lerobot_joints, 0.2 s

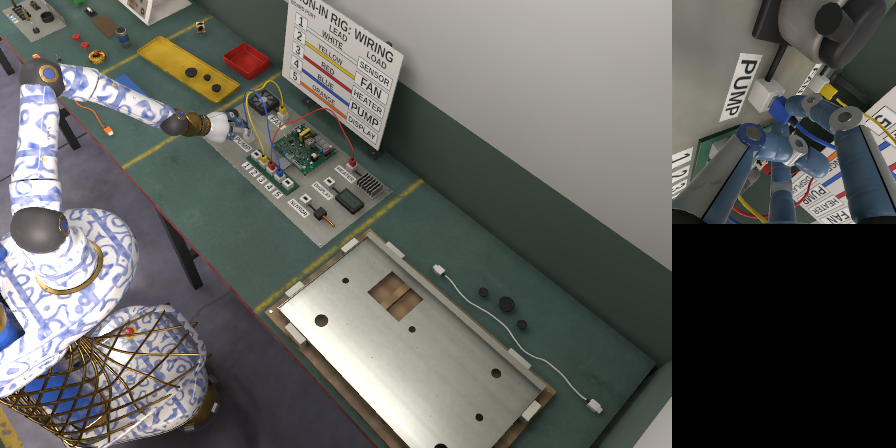R joints -55 58 -50 110 -21 -21 67, 669 110 868, 77 -7 -63, 63 -4 78, 23, tips 0 29 103, 13 3 146, -16 5 148. Torso joints 522. Base. Camera 86 -948 2118, 37 41 -83, 74 -67 0
{"j1.pos": -55.4, "j2.pos": 58.2, "j3.pos": -49.9, "j4.pos": 110.2, "j5.pos": -21.4, "j6.pos": -21.1, "j7.pos": 67.0, "grip.pos": 16, "thumb_x.pos": 0.0, "thumb_y.pos": 28.5, "thumb_z.pos": 102.9, "index_x.pos": 13.4, "index_y.pos": 2.8, "index_z.pos": 146.3, "middle_x.pos": -15.8, "middle_y.pos": 4.5, "middle_z.pos": 147.7, "t1.pos": 522.3, "forward.pos": 0.0, "left.pos": 0.0, "turn_left.pos": 0.0}

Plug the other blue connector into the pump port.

{"j1.pos": -54.1, "j2.pos": 57.6, "j3.pos": -48.3, "j4.pos": 108.8, "j5.pos": -23.3, "j6.pos": -18.3, "j7.pos": 66.8, "grip.pos": 6, "thumb_x.pos": 0.0, "thumb_y.pos": 28.4, "thumb_z.pos": 101.9, "index_x.pos": -4.2, "index_y.pos": -1.2, "index_z.pos": 137.8, "middle_x.pos": 1.4, "middle_y.pos": -0.3, "middle_z.pos": 139.8, "t1.pos": 522.2, "forward.pos": -0.2, "left.pos": -0.2, "turn_left.pos": 0.0}
